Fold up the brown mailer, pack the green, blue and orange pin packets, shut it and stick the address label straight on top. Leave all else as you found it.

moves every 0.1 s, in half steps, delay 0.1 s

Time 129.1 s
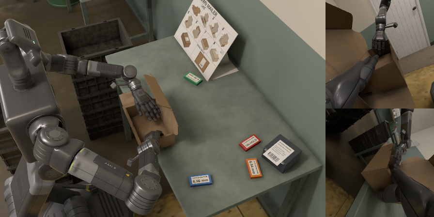C549 R492848491548585523461498592006t513544624i521565624m504564625r487564621l473567609e482774389 L472854540509591458445539574026t550394574i527356596m504350606r483356598l460378586e384799577

R495504506502502472500t502514494i500501500r501497499
R497506507502500472500t501513495m500498499r501498499 Lt503501500
R498508508502498472500
R498512508501498474500t498513495 Lt501500500
R499518506500498480500t497513495m500499500
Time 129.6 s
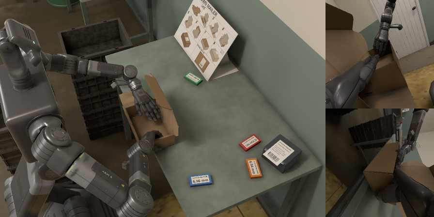C549 R492848492564574522462505593007t517543624i521566624m504563624r488563620l473566609e477781388 L472854540508591459445539574027t552395574i527356596m504350606r483356598l460378586e384799577

R500526504t500516493r500501501 Lt499500500l496498496
R500532504 Ll496498496
R501536503t500517493 Ll496499497
Rr500501500 Lt502501500l496498496
R504534500 Ll496498496
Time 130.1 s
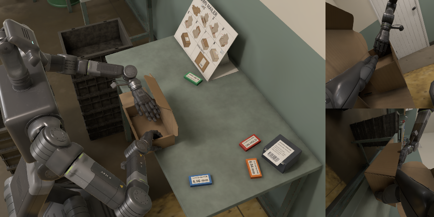C549 R492849492567571521463507593009t515540625i521566624m504563624r488563621l473566609e476783389 L471854540509591459445539574026t549394574i527356596m504350606r483356598l460378586e384799577

Lt502500500
Lt503501500l496498495
R503502503500500500500 Lt502500500l496498495
Lt502501501l496498494
Ll496497493
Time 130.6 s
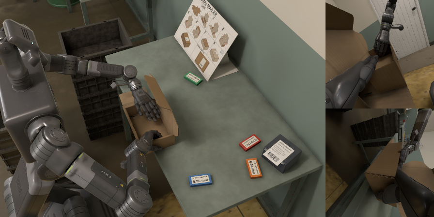C549 R491849492565574518464509593008t513542624i521566624m504563624r488564621l473566609e478782390 L471854540509591458445539574026t549394574i527356596m504350606r483356598l460378586e385799577

Rt502515494 Lm500501500l496497493
Lm500497496l496498494
Lt502501500
R498514508506494492500t501515494 Ll496498496
R498528508509490485500
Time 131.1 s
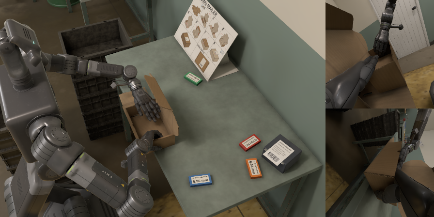C549 R492849492565573518465508593007t515542624i521566624m504563624r488564621l473566609e477782389 L472854540509591459445539574026t549394575i527356596m504351607r483356598l460377582e384799577

R497532505509490485500t501517494 Ll496497498
Rt501518493
hold
Lt501500499l497499498
Ll497499498
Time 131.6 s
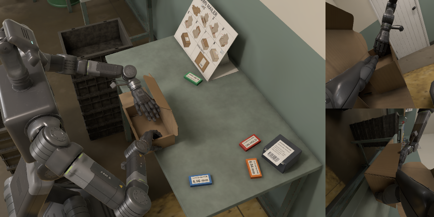C549 R492849493567571522462507592012t514538625i521566624m504563624r488564621l473566609e476784389 L471854540509591459445539574026t550395575i527356596m504350606r483356598l460376582e384799577

R504502502500500500500 Ll497499499
hold
hold
Ll496499499
Ll496499499
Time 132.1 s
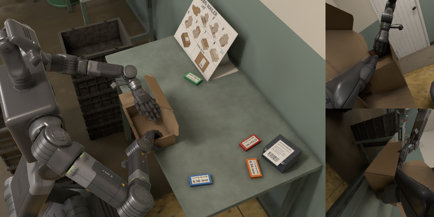C549 R492849492565573519464508593008t515541624i521566624m504563624r488564621l473566609e477782389 L472854540509591459445539574026t549394573i527356596m504350606r483356598l460376583e384799577

Lt502501501
R497516507507494490500 Ll496500500
R495530506509492485500
R494532504509492486500 Ll496500499
hold
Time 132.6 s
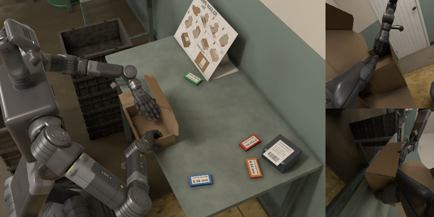C549 R492848493568570522463506593011t516539625i521566624m504563624r488564621l473566609e475784388 L471854540509591459445539574026t549394574i527356596m504350606r483356598l460376584e384799577

R500532500504494491500
Ll497500499
Ll497499498
R504502502500500500500
Ll497498497
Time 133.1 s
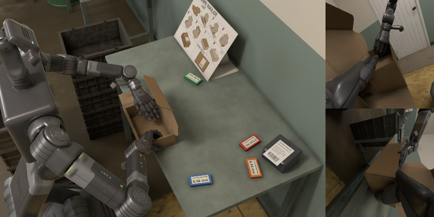C549 R492849493567570522462507592011t515538625i521566624m504563624r488564621l473566609e476784389 L471854540510590459445540574026t549395574i527356596m504350606r483356598l460378587e384799577

R503502508
Ll497498496
Ll497498496
R497508507 Ll497498496
R496520505509494491500 Lt502500500l497498495
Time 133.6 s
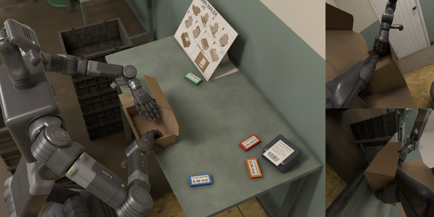C549 R493848493567572520464508593008t516541624i521566624m504563624r488564621l473566609e477783389 L472854540509591459445539574026t549394574i527356596m504350606r483356598l460378587e384799577

R494530504510492487500 Ll497497495
R503500503499500502500 Ll498497494
Ll498497494
R506500505502498496500 Lt502501500l498496493
Rt501516494i500499500m500498500l500499500 Ll498496492
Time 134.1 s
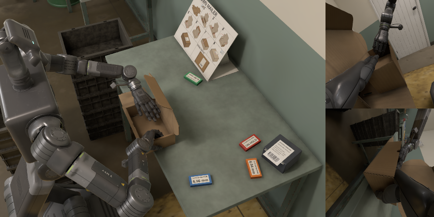C549 R493848493565573518465508593007t516542624i521566624m504563624r488564621l473566609e478782390 L471854540509591459445539574026t551394574i527356596m504350606r483356598l459377586e384799577

Lt503502500l498495491
Rt500516494 Lt503501500l498495491
Rm500498499 Lt502501500l497496491
Lt501500500l497496491
Ll496497492
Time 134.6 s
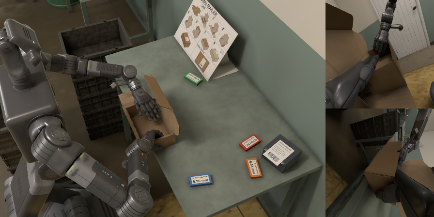C549 R493848492566572519464508593006t516543624i521565624m504563625r488564621l473566609e477783389 L471854540509591459445539574027t551395574i527356596m504350606r483356598l460375582e384799577

R495514506505496494500 Ll496497492
R490528507510492487500 Ll496497492
R489534504509490486500t501517494 Ll496497492
R493534501t501519493 Lt502501500l496497492
Lt502501500l496498493
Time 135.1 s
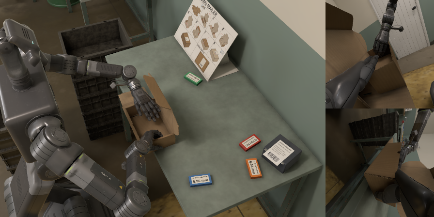C549 R492849493568570523463506593010t514538626i521565624m504561624r488564621l473566609e475785389 L471853540510591459445539574026t550394574i527356596m504350606r483356598l460373579e384799577

Rt503521492 Ll496498493
Ll495498493
Lt501500500l495498493
R503502503500500500500 Ll495498493
Ll495498493
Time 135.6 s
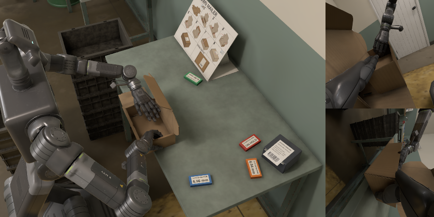C549 R492849493567571521463508592009t514539625i521565624m504561624r488564621l473566609e476784389 L471854540509591459445539574026t550394574i527356596m504350606r483356598l460373579e384799577

Ll495498493
Rt502517494 Lt502501500l495498493
Ll495498493
Lt505502500l495498493
R494516504506494492500 Ll494498493
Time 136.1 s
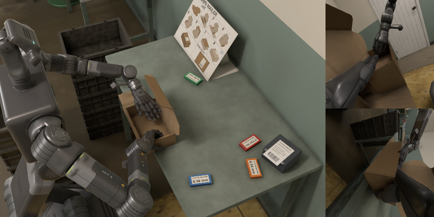C549 R493849493567572520464508593007t515541625i521565624m504562624r488564621l473566609e477783389 L471854540509591459445539574026t549394574i527356596m504350606r483356598l460373579e384799577

R492530503510492487500t501517493 Lt504502501l494498493
R491532500508492488500t501519493 Lm500501500l494498493
Lt502501500m500497496l494498493
Lt501500500m500496495l494499494
Lt500500499l494499494
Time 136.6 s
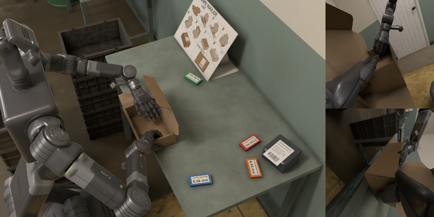C549 R492849493567571522463507592010t513539626i521565624m504561624r488564621l473566609e476784389 L471853540509591459445539574027t552395574i527356596m504351607r483356598l459373579e384799577

Ll494499494
R496530500 L495530497l494498494
Lt501500500m500501500l494498493
R504502502500500500500 L495530497m500497496l494498493
Lt502501501l494498494
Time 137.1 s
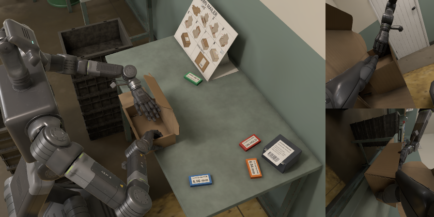C549 R492849493567571521463508592009t513539625i521565624m504561624r488564621l473566609e476784389 L471853540509591459445539574026t550394574i527356596m504351608r483356598l459373579e384799577

Rt504518493 Lt501501500l495498493
Ll495499494
Ll495498493
Rt502516494 Lt502500500l495498493
Rt501516494 Lt504501501m500501500l495498493
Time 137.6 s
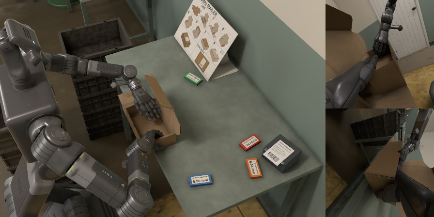C549 R493849493567572519464508593007t515542625i521565624m504563624r488564621l473566609e477783389 L471854540509591459445539574026t548394574i527356596m504350606r483356598l459373579e384799577

Lt503501501m500497496l495498494
R493512506505494494500 Ll495498494
R489526504510492489500 Ll495498494
R488532501510492489500t502518493 Ll495498494
R489534499 Lt501500500l495498494
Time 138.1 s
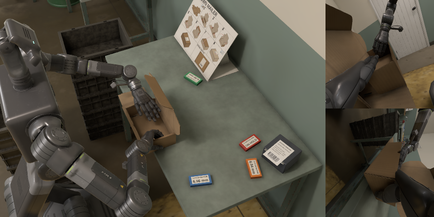C549 R493849493568570523463506593009t515539626i521565624m504561624r488564621l473566609e476784389 L471853540509591459445539574027t550395574i527356596m504350607r483356598l459373579e384799577

R494532499504494491500 Ll495499494
Ll496499494
hold
Lt501500500l496499494
R504502502500500500500 Lt500500499l496500497
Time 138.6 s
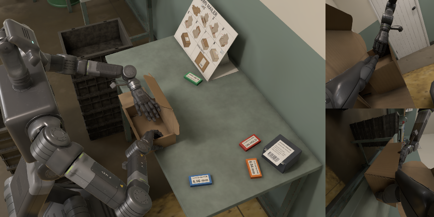C549 R493849493567571522462507592009t513539625i521565624m504561624r488564621l473566609e476784389 L471853540509591459445539574026t551395574i527356596m504350606r483356598l458373576e384799577

Ll497500499
Lt501501500l497500500
Rt502516494 Lt501500500l497501501
Lt501500500l497501502
Ll497502503
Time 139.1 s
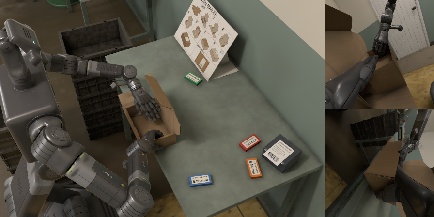C549 R493849493566572520464508593007t514542625i521565624m504562624r488564621l473566609e477783389 L471854540509591459445539574026t550394574i527356596m504350606r483356598l459373576e384799577

R493516506506494492500 Ll497502504
R489528504509492486500 Lt500501501l498502504
R487532500508492488500t502518493 Lt501501501l498502504
hold
R494532499 Lt501500500
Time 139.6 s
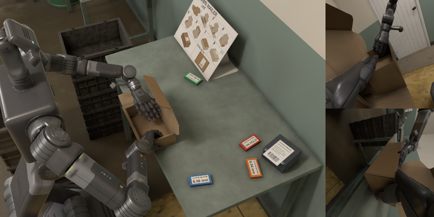C549 R493849493568570523462506592009t513539625i521565624m504561624r488564621l473566609e475784389 L471853540510591459445540574026t549394574i527356596m504350606r483356598l458375581e383799577

R494530499505494489500 Ll499501502
R494530499 Ll499502503
Ll500503504
R504502502500500500500 Ll500502502
Lt501501500l501502502
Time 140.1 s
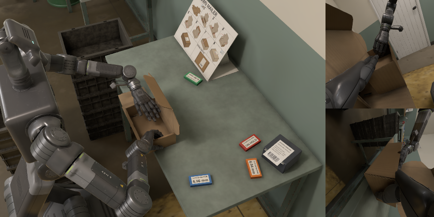C549 R493849493565573520463508593008t513541625i521565624m504561624r488564621l473566609e477782390 L471854540510591459445539573026t550394574i527356596m504350606r483356598l458378586e383799577

Ll501500500
Rt502516494 Ll501500500
Lt501501501
R497504505 Lt501500501l501499499
R496506505t500517494
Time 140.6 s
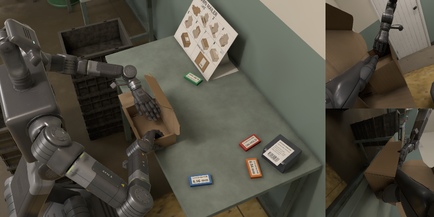C549 R494848493567572520463508593007t515542625i521565624m504562624r488564621l473566609e477783389 L472854541509590459444539573027t549395574i527356596m504350606r483356598l460378586e383799577

R491518505507494490500 Lt500499500
R488530503509492486500 Lt501501500
R487532500508492488500t502518493
R492532498t502520492 L494530499t500501499
Lt500501499
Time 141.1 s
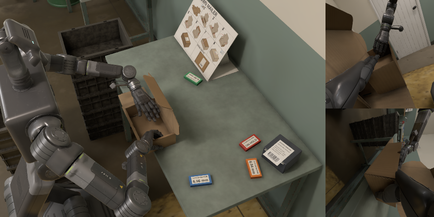C549 R493849493568570523462506592010t513539626i521565624m504561624r488564621l473566609e475784389 L471854540510591459445540574027t552395575i527356596m504350606r483356598l460377585e383799577

Lt502500499
Lt503500500
Lt503501500
R504502502500500500500 Lt499500500
Lt501501500
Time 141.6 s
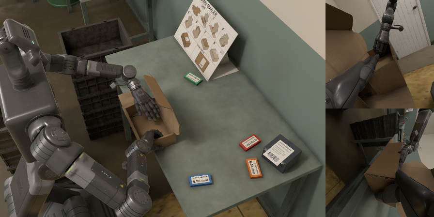C549 R493849493567571522462508592009t513539625i521565624m504561624r488564621l473566609e476784389 L471854540510591459445539573027t552395574i527356596m504350606r483356598l460377585e383799577

hold
Rt502516494 Lt501500500
hold
Rt501517494
Rt500517494 Lt499500500
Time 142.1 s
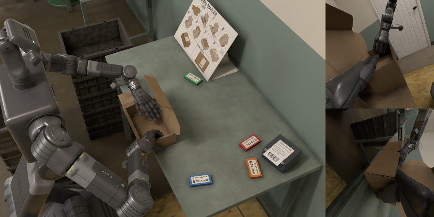C549 R493848493567572520463508593007t515542625i521565624m504562624r488564621l473566609e477783389 L471854541510591459445539573027t552395574i527356596m504350606r483356598l460377585e383799577

hold
R496508505504496495500
R492522503509494491500
R488532501510492487500
R489534499t502519492
hold
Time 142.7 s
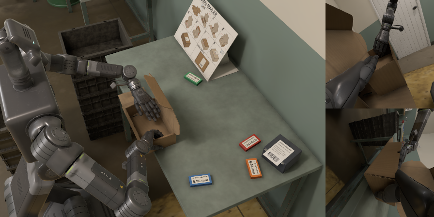C549 R493848493568570523463506593009t515539626i521565624m504561624r488564621l473566609e475785388 L471854541510591459445539573026t550395574i527356596m504350606r483356598l460377585e383799577

L495532497m500501500
Rt504521492 Lm500497496
Lm500496495
hold
R504502502500500500500 Lt500500501
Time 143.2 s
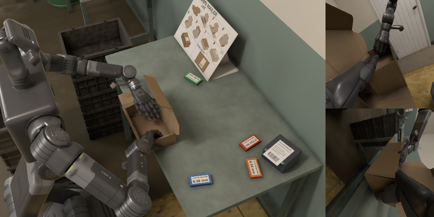C549 R493849493568570522462507592010t513539625i521565624m504561624r488564621l473566609e476784389 L471854540510591459445539573026t550395574i527356596m504351607r483356598l460377585e383799577

hold
Lm500501500
Rt502516494 Lt501501500m500497496
Lt500500499
R496510505505494494500t501516494
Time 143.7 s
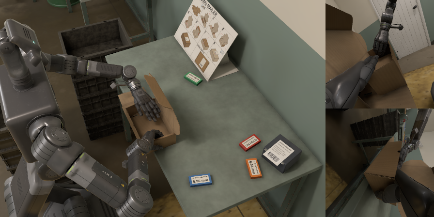C549 R493849493567572520464508593007t515542625i521565624m504562624r488564621l473566609e477783389 L472854540510591459445539573025t550394575i527356596m504352608r483356598l460377585e383799577

R491524505510492489500t500517494 Lt500499500
R490532502510492487500t501518493
hold
R494532499505494489500 Lt499501500
Lt501501500m500501500
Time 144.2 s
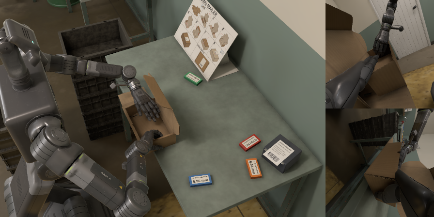C549 R493849493568570523463506593010t514539626i521565624m504561624r488564621l473566609e475785389 L471854540510591459445539574026t551394574i527356596m504350606r483356598l460377585e383799577

Lm500497496
Lt506502501
R504502502500500500500t502521492 Lt506502501
hold
Lt503501500
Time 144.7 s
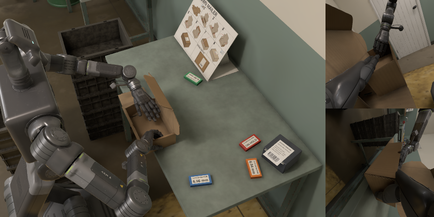C549 R493849493566572520463508593008t514541625i521565624m504561624r488564621l473566609e477783390 L471854540510591459445539573027t554396575i527356596m504350607r483356598l460377585e383799577

R497502507t502517494 Lt503502500
hold
Lt502501499
Rt500517493
Lt501499499
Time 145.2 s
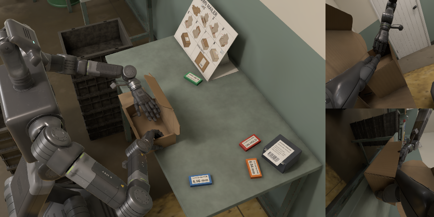C549 R493848493567571521464508593007t516542625i521565624m504562624r488564621l473566609e476784389 L472854540510591459445539573029t557398575i527356596m504350606r483356598l460377585e383799577

R497506505 Lt500499500
R494518504505494494500
R490532502510492489500 Lt497499500
R488534501t501519493
R492534498504494491500
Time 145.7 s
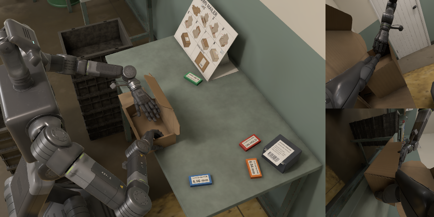C549 R493848493568569523463506593009t516539625i521565624m504561624r488564621l473566609e475785389 L471854540510591459445539574028t557397574i527356596m504350606r483356598l460377585e383799577

hold
hold
Lt499500500
hold
R504502502500500500500 Lt499499500
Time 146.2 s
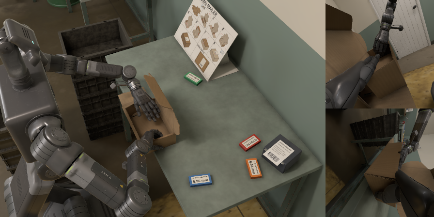C549 R493849493568570522462507592010t514539626i521565624m504561624r488564621l473566609e476784389 L471854540510591459445539574028t555396574i527356596m504350606r483356598l460377585e383799577

Lt499499500
L493530497
R497502507t502516494 Lt501500500
hold
Rt501516493 Lt499500500
